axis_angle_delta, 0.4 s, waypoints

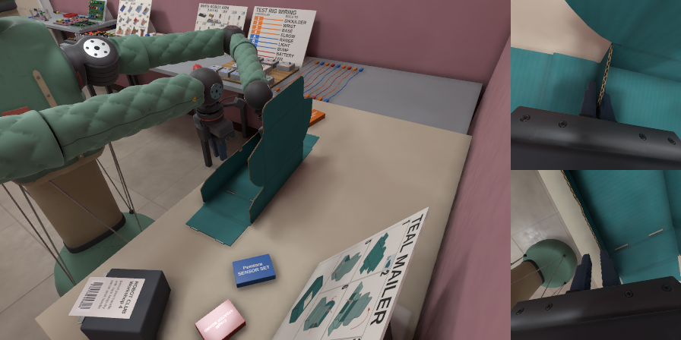R 611 311 100, -3 8 -100, 100 -1 -3, 16. L 684 530 19, 51 10 -85, 20 -98 0, 3. Base. Camera 1189 -93 586, -57 53 -62, 71 70 -6

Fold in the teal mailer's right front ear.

right position: -1.7 -6.1 -0.4; rotation: 0.30 0.27 -0.91 38.7; gripper: 0.9
left position: 0.1 0.1 -0.6; rotation: 0.07 0.78 0.63 0.6; gripper: 0.0
base: 0.0 0.0 0.0
